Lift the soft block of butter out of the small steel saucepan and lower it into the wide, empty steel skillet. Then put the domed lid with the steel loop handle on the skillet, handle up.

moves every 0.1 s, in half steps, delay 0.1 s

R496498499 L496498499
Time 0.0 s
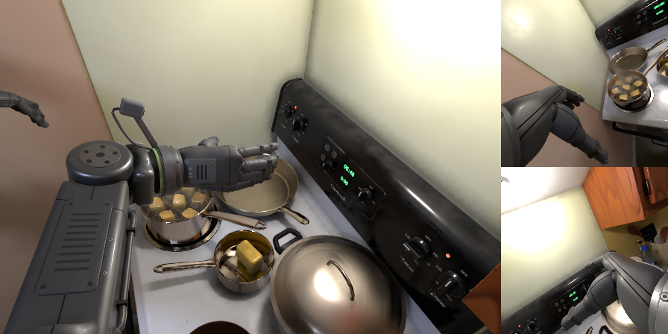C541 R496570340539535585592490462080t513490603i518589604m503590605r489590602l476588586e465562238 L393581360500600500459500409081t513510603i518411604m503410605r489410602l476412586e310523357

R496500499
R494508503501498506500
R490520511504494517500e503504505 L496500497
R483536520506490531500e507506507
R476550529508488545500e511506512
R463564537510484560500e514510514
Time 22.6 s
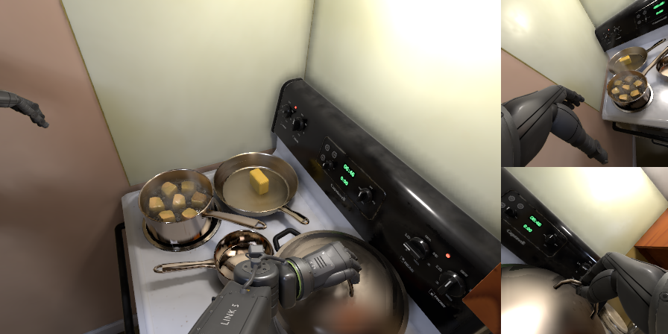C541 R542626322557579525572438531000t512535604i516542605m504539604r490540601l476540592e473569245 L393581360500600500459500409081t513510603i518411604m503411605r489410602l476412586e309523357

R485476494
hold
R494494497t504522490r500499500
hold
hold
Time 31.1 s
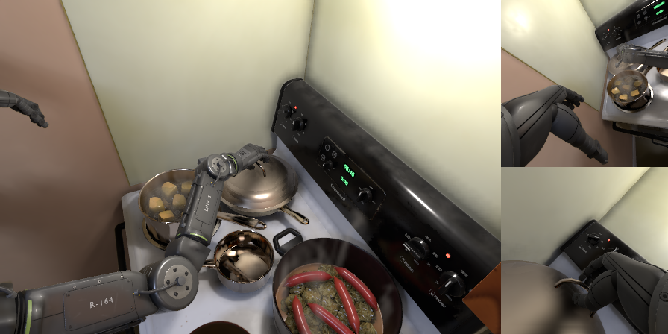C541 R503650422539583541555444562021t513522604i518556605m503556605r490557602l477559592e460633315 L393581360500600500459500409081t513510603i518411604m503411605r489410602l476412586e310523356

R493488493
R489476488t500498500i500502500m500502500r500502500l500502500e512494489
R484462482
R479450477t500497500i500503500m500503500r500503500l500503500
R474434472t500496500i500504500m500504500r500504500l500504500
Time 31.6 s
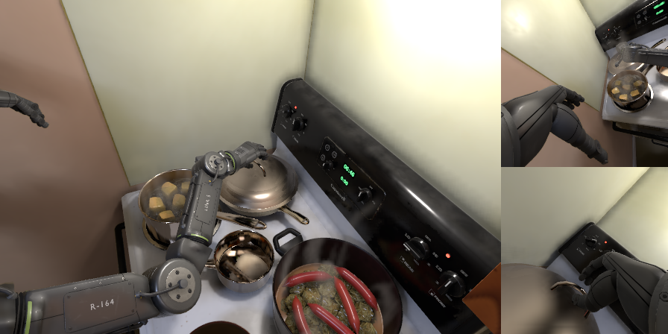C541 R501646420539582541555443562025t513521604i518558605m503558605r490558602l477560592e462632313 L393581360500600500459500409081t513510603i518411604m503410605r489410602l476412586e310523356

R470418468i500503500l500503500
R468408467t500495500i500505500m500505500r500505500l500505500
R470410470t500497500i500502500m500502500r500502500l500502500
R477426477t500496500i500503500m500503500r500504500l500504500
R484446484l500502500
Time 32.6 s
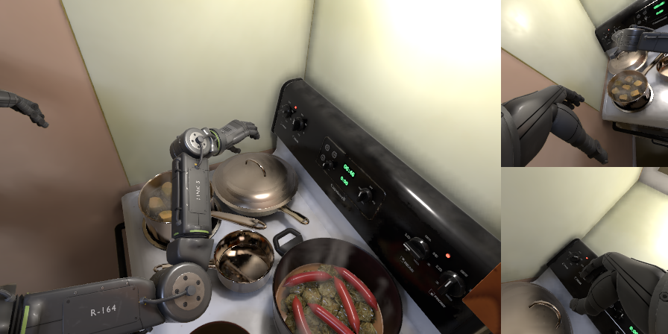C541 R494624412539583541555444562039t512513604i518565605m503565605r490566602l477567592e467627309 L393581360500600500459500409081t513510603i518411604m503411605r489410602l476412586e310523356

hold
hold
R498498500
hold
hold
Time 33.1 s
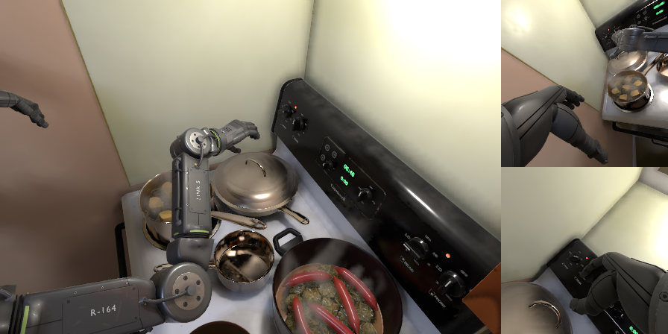C541 R494624412539583541555444562039t512513604i518565605m503565605r490566602l477567592e467627309 L393581360500600500459500409081t513510603i518411604m503411605r489410602l476412586e310523356

hold
hold
hold
hold
hold
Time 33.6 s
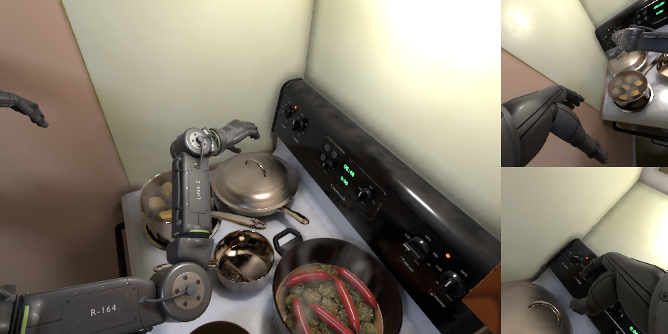C541 R494624412539583541555444562039t512513604i518565605m503565605r490566602l477567592e467627309 L393581360500600500459500409081t513510603i518411604m503411605r489410602l476412586e310523356

hold
hold
hold
hold
hold
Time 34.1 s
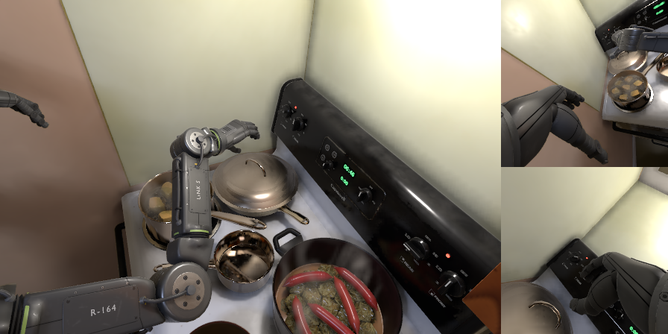C541 R494624412539583541555444562039t512513604i518565605m503565605r490566602l477567592e467627309 L393581360500600500459500409081t513510603i518411604m503411605r489410602l476412586e310523356

done
